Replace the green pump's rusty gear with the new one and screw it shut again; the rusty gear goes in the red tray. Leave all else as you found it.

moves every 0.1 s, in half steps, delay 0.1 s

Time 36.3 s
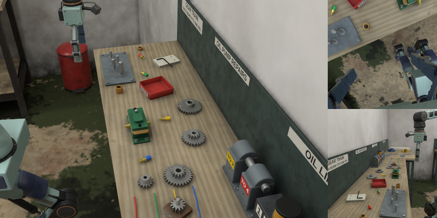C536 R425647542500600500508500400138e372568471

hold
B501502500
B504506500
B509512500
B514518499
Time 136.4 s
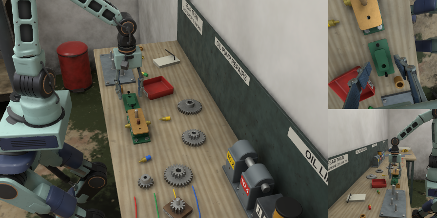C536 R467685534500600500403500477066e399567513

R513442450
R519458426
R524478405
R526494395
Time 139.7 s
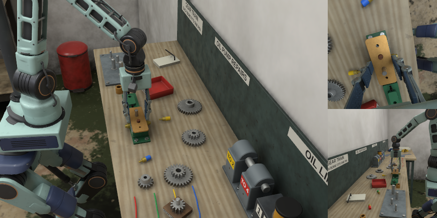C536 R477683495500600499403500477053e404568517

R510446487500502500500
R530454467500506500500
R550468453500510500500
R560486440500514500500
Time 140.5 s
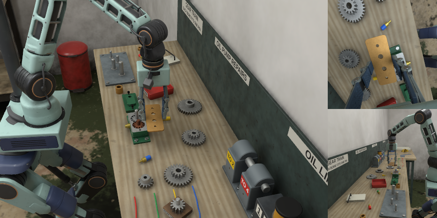C536 R493672478499600500400499490053e424575525

R534574462498514497500
R517578482498510497500
R504570495499508498500
R499552498
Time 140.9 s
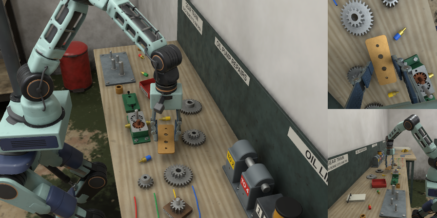C536 R501687469500600500400500501053e441584524

R497532500
R498512501
hold
R500500500
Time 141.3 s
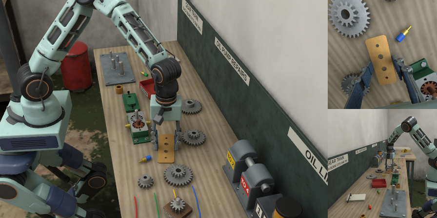C536 R501695469500600500400500503053e444587524

hold
R500502500500500500510
hold
hold
hold
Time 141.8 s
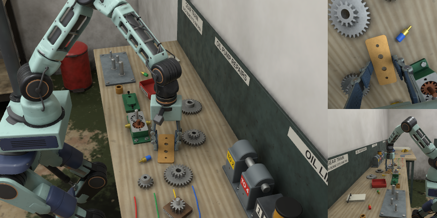C536 R501696469500600500400500503060e445587524

R500496500
R500476500
R498456501499498498500
R495442504499494498500
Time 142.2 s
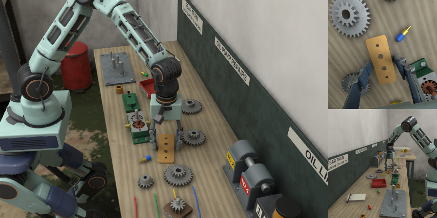C536 R501693469500600500400500503063e443586524

R492436509500490500500
R477436520501486502500e452472506
R462442536501484502500
R446458551498482501500
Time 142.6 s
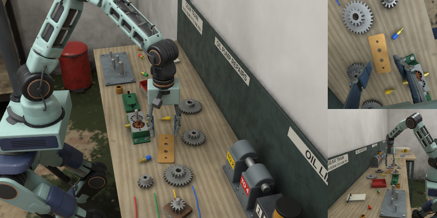C536 R499680471501600500400501496063e434580525

R433476560498480501500
R428492564501482502500
R433500560501486502500
R449510546500490503500e427478432
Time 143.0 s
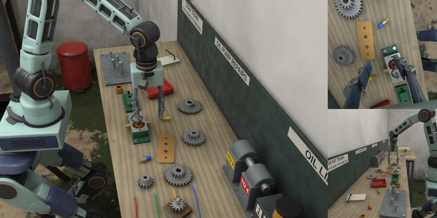C536 R485674484501600499402501482063e412570522

R469516528e464490449
R487512512
R495504504501500502500
R498500501
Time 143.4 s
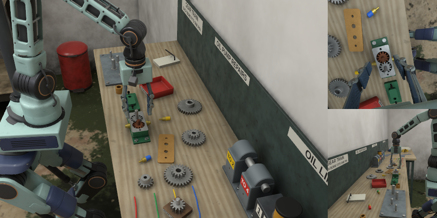C536 R478676491500600499403500477063e401567511

hold
R500502500500500500462
R500520500
R500540500
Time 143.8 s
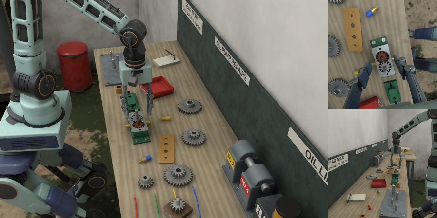C536 R477676491500600499403500477062e401567511

R501546502
R500540500
R500522500
R500506500
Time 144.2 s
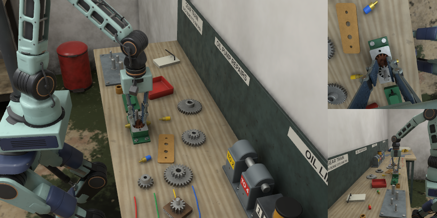C536 R477685491499600499403499477025e408569519

hold
hold
R500500500500500500474
hold
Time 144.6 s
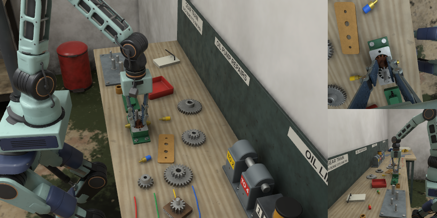C536 R477686491500600499403500477025e409569519

hold
hold
hold
hold
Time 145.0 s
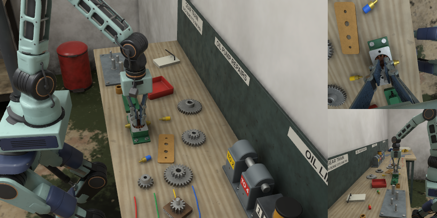C536 R477686491500600499403500477011e409569520

R500498500
R500478500
R500454500
R501438504502498499500
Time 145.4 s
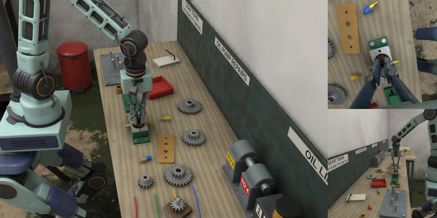C536 R477683491500600499403500477011e407569518

R501434512500494500500
R508440534500490500500
R514448562501486502500
R518470587500484503500
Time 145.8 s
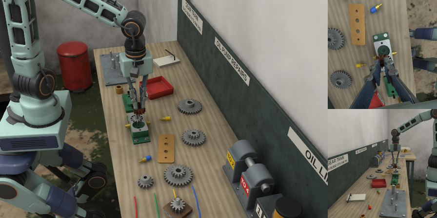C536 R479669496500600499404500472011e397567504

R521490604500480500500
R524500612500476500500
R524500612502476499500e523508578
R525500614502476499500
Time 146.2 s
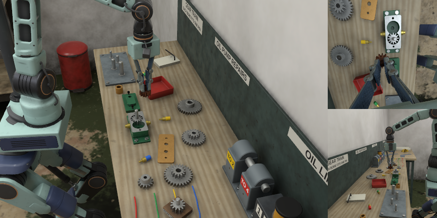C536 R484667519499600499410499457011e401567513

R524500612502474499500
R524500612503476500500
R524502609503478500500
R520518597502480499500
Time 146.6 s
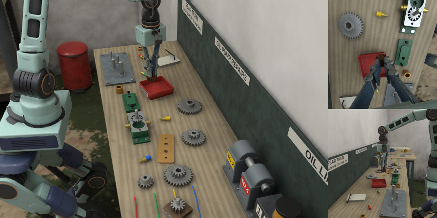C536 R489667544499600499419499441011e406571530

R517538580502484499500
R513546550502488499500
R504544519
R501526502502498499500
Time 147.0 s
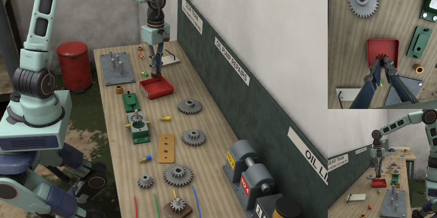C536 R493675559499600499427499432011e411576542

R500508497
hold
R500498500
R500502500
R498522494
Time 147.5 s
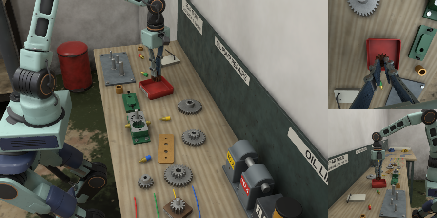C536 R493678559500600500427500432011e412577543

R497542490
R498546491e509512518
R500536497
R500520500
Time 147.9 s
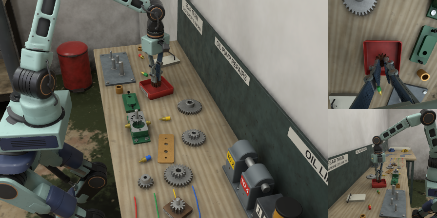C536 R492685558500600500427500432011e414578546

hold
hold
R499500498500500500529
hold
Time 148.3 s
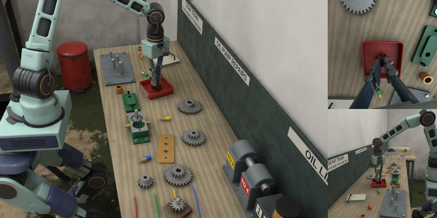C536 R492688558500600500427500432011e414579547

R500500500
hold
hold
hold
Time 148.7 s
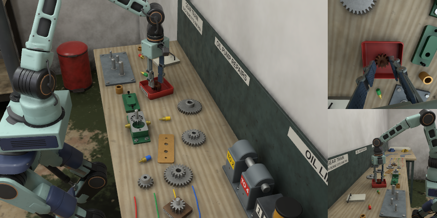C536 R492688558500600500427500432040e414579547

R500490500
R500466500
R502454483
R506460448500502500500
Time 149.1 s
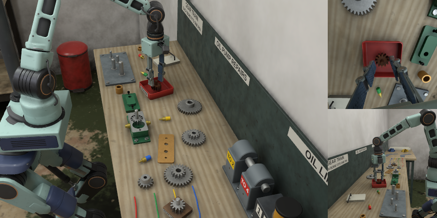C536 R492684558500600500427500432040e413578545

R511474414500504500500
R510488397500506500500
R513498390498506501500
R513502388498506501500
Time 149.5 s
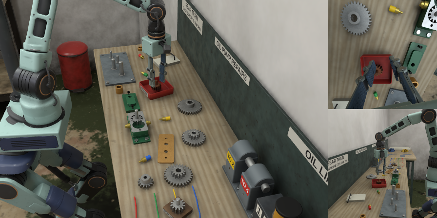C536 R494678541500600500425500434040e413574537

R515500386500508500500e519500478
R514500385500508500500e521502482
R513500388499508498500e528504481
R513500388499508498500
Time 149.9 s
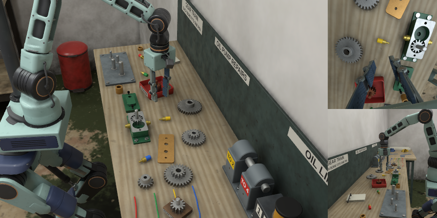C536 R497678516500600500422500438040e417574531

R513500388497508500500
R514500385498510501500
R514500389500510500500
R513500388499508498500
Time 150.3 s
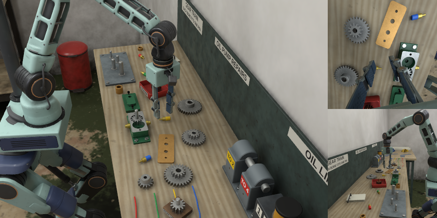C536 R499678491500600500418500443040e426576526

R513500388499508498500
R514500389499510498500
R513500388497510500500e557530462
R512500386497508500500e558534457
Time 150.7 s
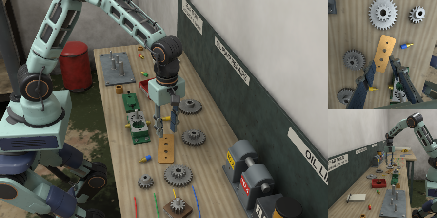C536 R502678466500600501414500449040e437580518

R513500388499508498500
R514500385499508498500
R513500388499506498500
R513500388499506498500
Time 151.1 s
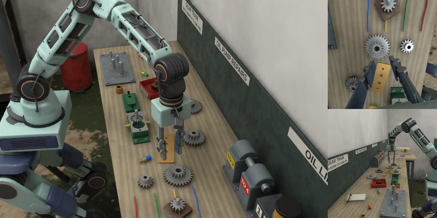C536 R504678440500600500411500455040e449588506

R513500390499506498500
R511500392500506500500
R510500407
R508502431499502498500
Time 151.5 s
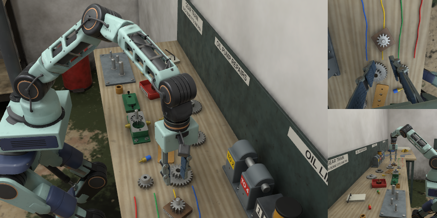C536 R507678416499600501409500459040e457599487

R504500459
hold
R502500499
hold
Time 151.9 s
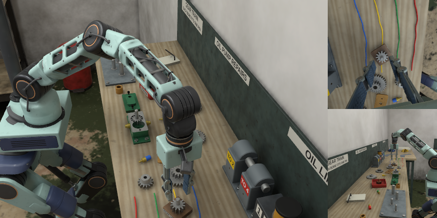C536 R508678406500600501409500460040e458605478

hold
R502520499500496500486e506508505
R502540499500492500500e512514506
R500544500498494501500
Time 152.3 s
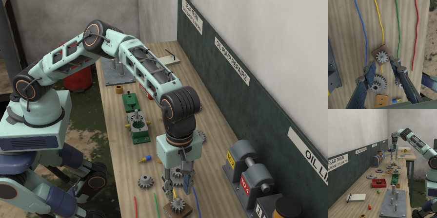C536 R508680406500600500409500458040e458605478

R500530500
R500516500500498500500
hold
R500500500
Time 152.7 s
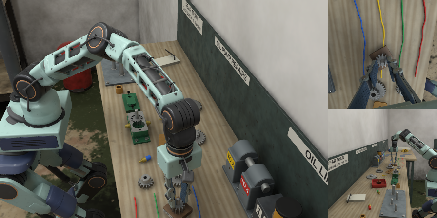C536 R508687406500600500410500455026e460607479

hold
R500500500500500500474
hold
R500500500
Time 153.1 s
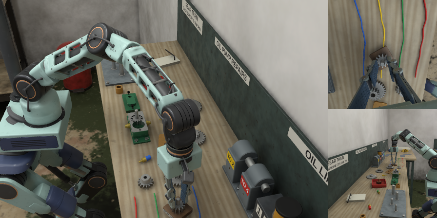C536 R508687406500600500411500455025e460607479

hold
hold
hold
R500496500
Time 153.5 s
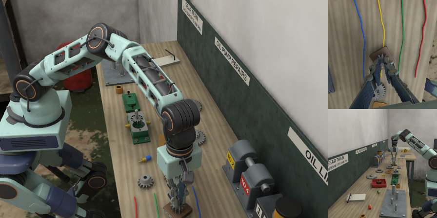C536 R508687406500600500411500455011e460607479

R498476501
R498454504500502500500
R493438518
R488436534500504500500
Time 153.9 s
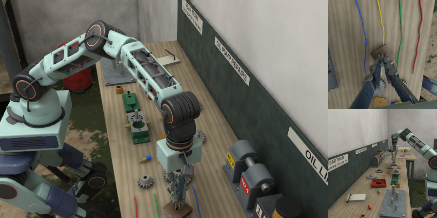C536 R508681407500600500410500456011e459606479

R477452562500506500500
R467474590500506500500
R461488604501506502500e461440594
R459496608501508502500
